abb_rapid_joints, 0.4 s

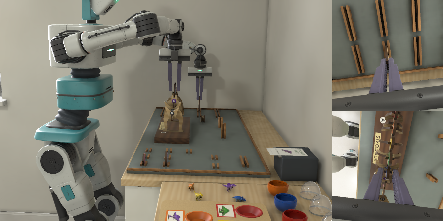R joints 106 5 -93 87 -74 89 -13, 415 44 210, 0 0 -100, 100 7 0, 24. L joints 103 64 -119 67 -78 77 -85, 496 527 89, 0 0 -100, -100 -7 0, 6. Torso joints 362. Base. Camera 612 -1636 466, -13 97 -20, 99 14 1
T_ROB_R: MoveAbsJ [105.7,5.0,-93.4,86.6,-74.3,89.2,-13.0], vmax, fine, tool0;
T_ROB_R: g_MoveTo 23.9;
T_ROB_L: MoveAbsJ [103.1,63.6,-118.7,67.0,-77.6,76.7,-85.3], vmax, fine, tool0;
T_ROB_L: g_MoveTo 5.6;
Set_torso [361.8];
Set_base [0.0,0.0,0.0];

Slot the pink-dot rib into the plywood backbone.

T_ROB_R: MoveAbsJ [107.7,4.7,-91.7,85.2,-72.4,91.5,-13.5], vmax, fine, tool0;
T_ROB_L: MoveAbsJ [106.5,64.6,-117.8,69.8,-78.7,80.3,-81.8], vmax, fine, tool0;
T_ROB_L: g_MoveTo 0.0;
